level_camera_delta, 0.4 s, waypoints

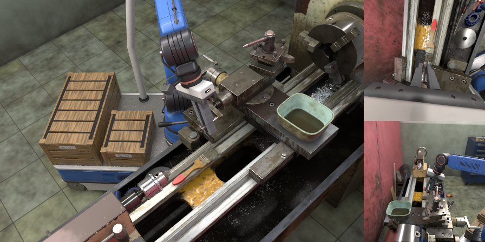R 3 860 684, 25 92 -29, -59 38 71, 13. Camera 1187, -7 76 64, 100 9 0

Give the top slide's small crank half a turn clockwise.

R485525515505500504487
